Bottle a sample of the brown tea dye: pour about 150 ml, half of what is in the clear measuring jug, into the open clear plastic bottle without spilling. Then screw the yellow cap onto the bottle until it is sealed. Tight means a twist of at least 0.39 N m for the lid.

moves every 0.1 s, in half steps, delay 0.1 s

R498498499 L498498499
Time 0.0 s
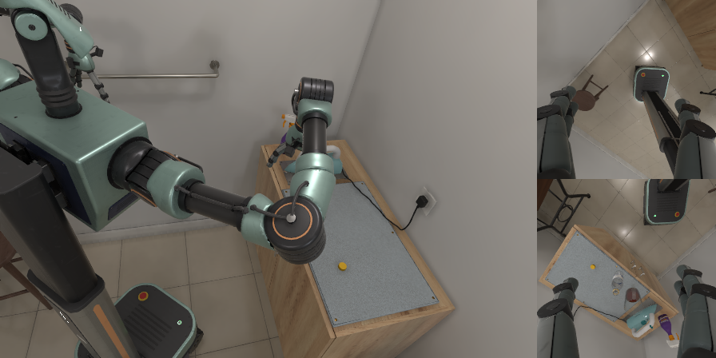C545 R536646406500600500414500552126t500425646i512574647m488574647e524611331 L367656496500600500586500448126t500575645i512426647m488426647e295583465

R499502497e500502500 L498502499
R498510496e502518501 L497510498e499514502
R497522498e502530501 L498522496e497528501
R499532497e498532499 L498532499e500534500
R498542496e503556502 L498544499e499544502
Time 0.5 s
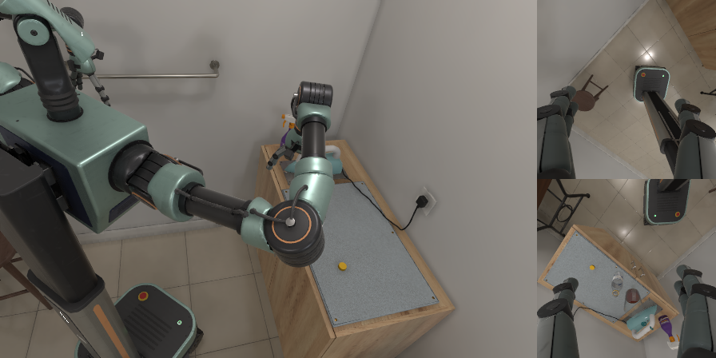C545 R536649406500600500414500552126t500425646i512574647m488574647e524614331 L367660495500600500586500448126t500575645i512426647m488426647e295585465

R498552496e514590511 L498552499e496556507
R498554499e517598515 L499554497e495560509
R498550499e508574510 L498548499e497552505
R498544496e500546500 L498544499e500544500
R496544495e500546500 L497544498e500546500
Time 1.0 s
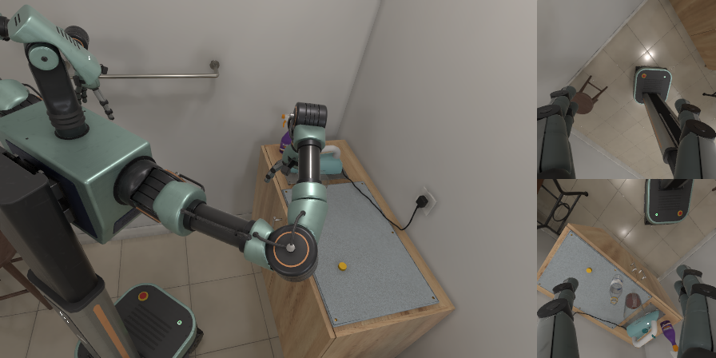C545 R536663407500600500414500552126t500425646i512574647m488574647e527633333 L367673496500600500586500448126t500575645i512426647m488426647e294599466

R498544496e500548500 L496544495e500546500
R498546496e502548501 L498546496e500546500
R499544497e498540499 L498544499e503542499
R499544497e498540499 L498544499e501542498
R499546497e500548500 L498546499e500546500
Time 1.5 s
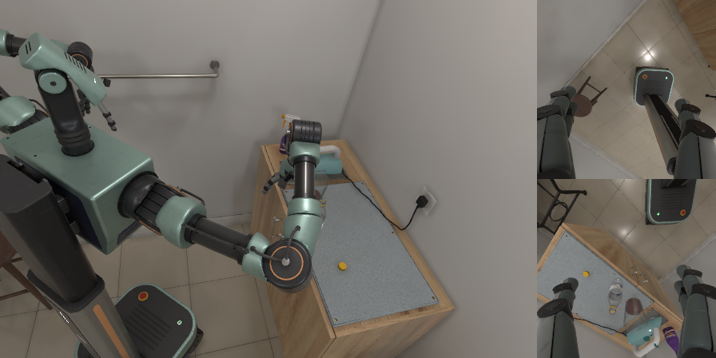C545 R536675406500600500414500552126t500425646i512574647m488574647e527645333 L367685496500600500586500448126t500575645i512426647m488426647e294611466

R497544498e502550501 L498546499e499548502
R497546498e502552504 L498546499e499548502
R498544499e498542499 L498542499e500544500
R499542497e500542500 L498542499e501542498
R498542496e500542500 L497542498e500542500
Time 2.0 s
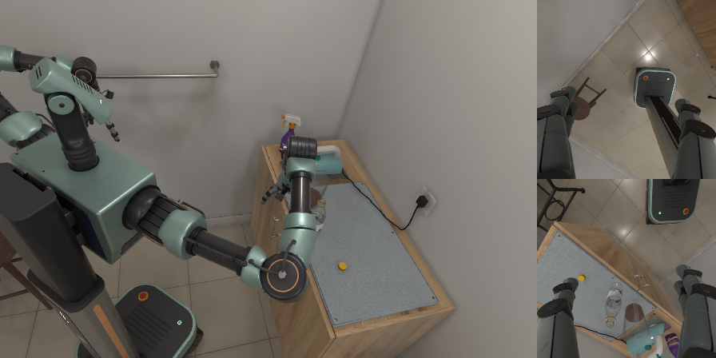C545 R536687407500600500414500552126t500425646i512574647m488574647e527657333 L367697496500600500586500448126t500575645i512426647m488426647e294623466

R498538496e494526494 L498540496e502538497
R499530497e481484484 L499530497e506526490
R499518497e484478488 L498518499e506514490
R497506498
hold
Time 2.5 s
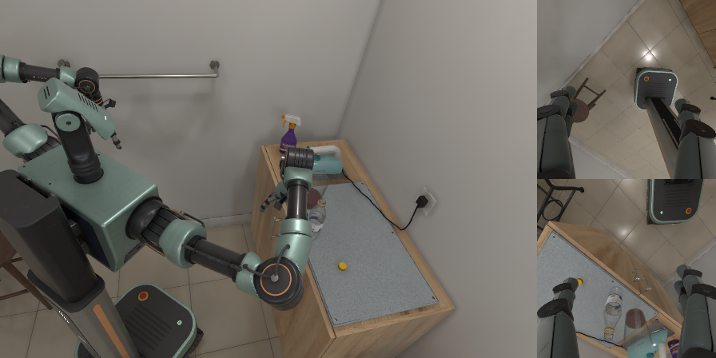C545 R536695406500600500414500552126t500425646i512574647m488574647e524659331 L366705496500600500586500448126t500575645i512426647m488426647e295631465

hold
hold
hold
R492494509508496507500
R487488525519494516500
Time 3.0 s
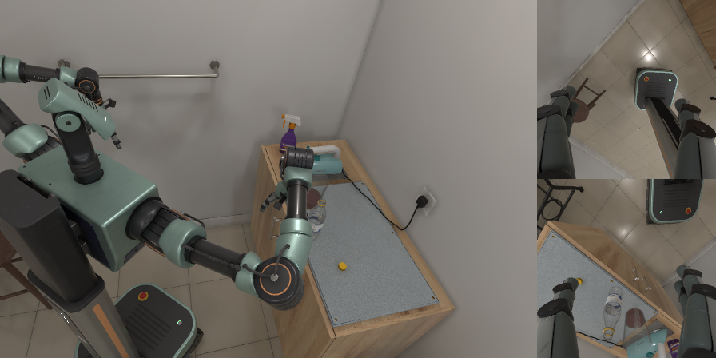C545 R535694406500600500414500551126t500425646i512574647m488574647e524659331 L367705496500600500586500448126t500575645i512426647m488426647e295631465

R483480544532490524500
R480472560544484531500e520554514
R478456575556480538500e516552516
R479442581562482540500e511528513
R482428585569482541500e505518508
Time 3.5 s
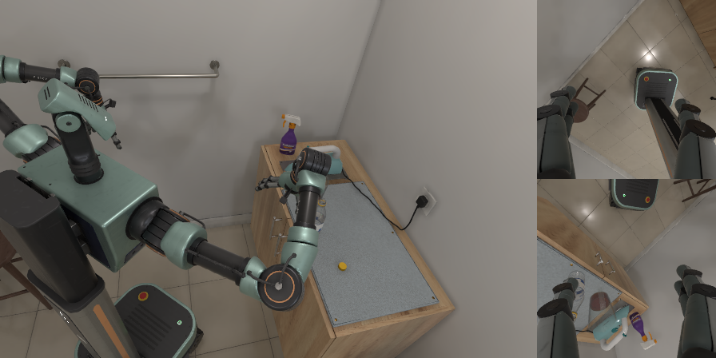C545 R530687422472590534414461533126t500425646i512574647m488574647e527668333 L367705496500600500586500448126t500575645i512426647m488426647e295631464

R489420577570484539500e502506504
R498412566572486536500e510534515
R506408560573488537500e519578539
R513406552573488537500
R518408548573490537500
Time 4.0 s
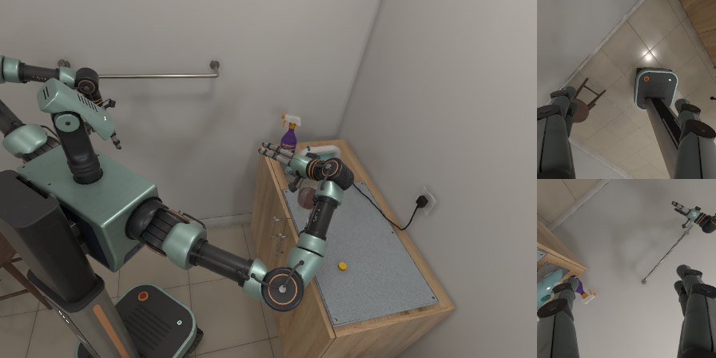C545 R528664441442541570432428485126t500425646i512574647m488574647e529677338 L366705495500600500586500448126t500575645i512426647m488426647e295631465

R522408541575490538500
R524412533572492539500
R527418528571490540500
R530428525569490541500
R531438523568490546500
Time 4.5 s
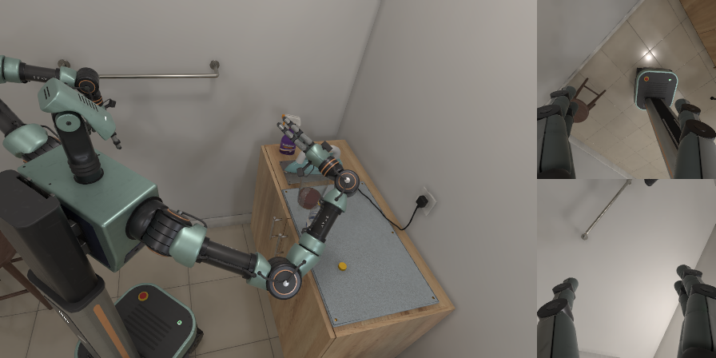C545 R535640450433472569460436435126t500425646i512574647m488574647e532698357 L367705496500600500586500448126t500575645i512426647m488426647e295631465

R529446522569490548500
R529458522566488549500
R527466521562486549500
R527478521561484553500
R527488521559486557500
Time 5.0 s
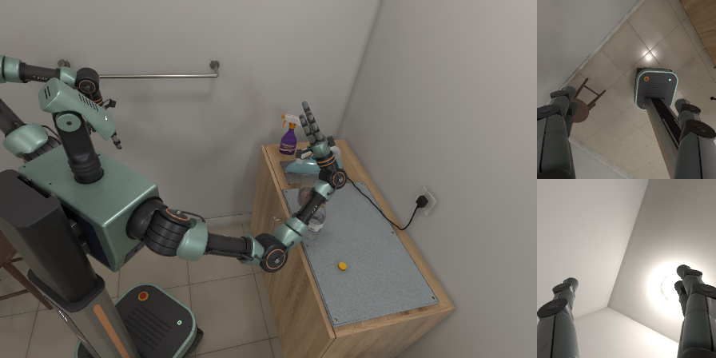C545 R544627455452417528490473404126t500425646i512574647m488574647e525714385 L367705496500600500586500448126t500575645i512426647m488426647e295631465

R531502523556486559500
R532514524552486561500
R536530526548488564500
R541546529543488568500
R545564534538490572500
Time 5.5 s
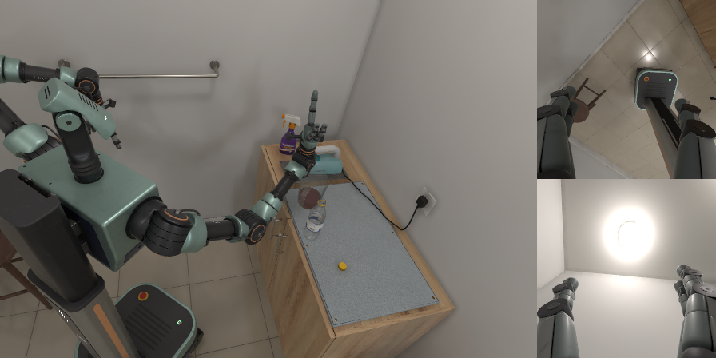C545 R555631461503402480503520402126t500425646i512574647m488574647e509719412 L367705496500600500586500448126t500575645i512426647m488426647e295631465

R543578537535492574500
R540594543527492575500
R536604545521492573500
R529608545514494569500
R520612545508494568500
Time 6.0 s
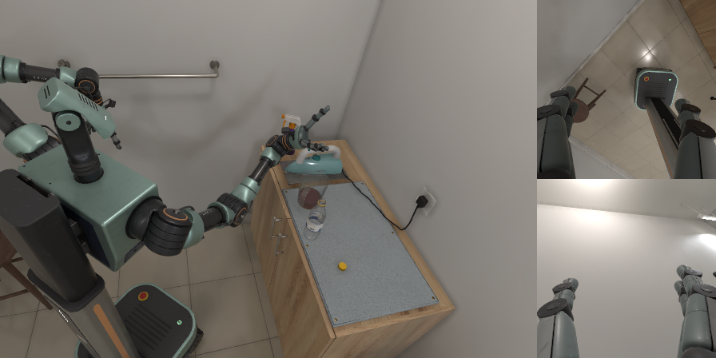C545 R566655471561431460488542410126t500425646i512574647m488574647e492718428 L366705496500600500586500448126t500575645i512426647m488426647e295631465

R511616544505494566500
R505616543503492565500
R497616540501492561500
R491614539498494557500
R482618538496494558500
